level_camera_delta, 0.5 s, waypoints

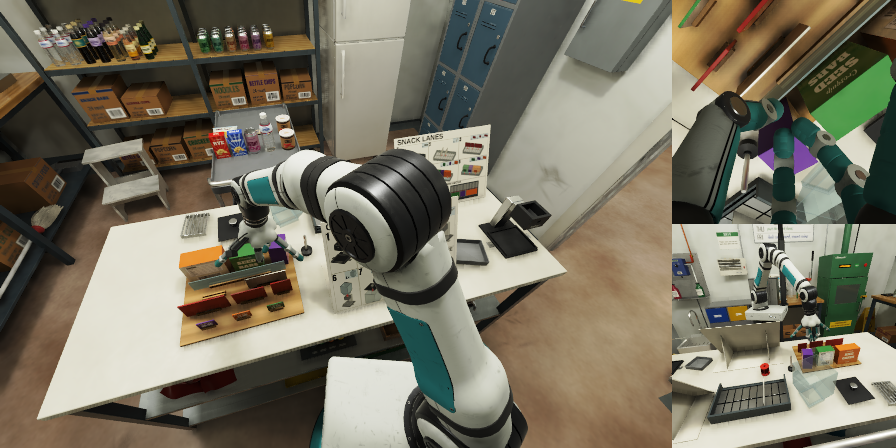R -221 641 441, -12 99 0, -16 -2 99, 13, tips 0 -15 147, 112 -37 129, 8 12 146, -9 12 147, -112 -37 129. Base. Camera 793, 0 76 65, 100 0 0

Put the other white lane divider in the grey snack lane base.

R498522479498487500499t500500500i501500500m500500499r500501500l499500500 B500500500
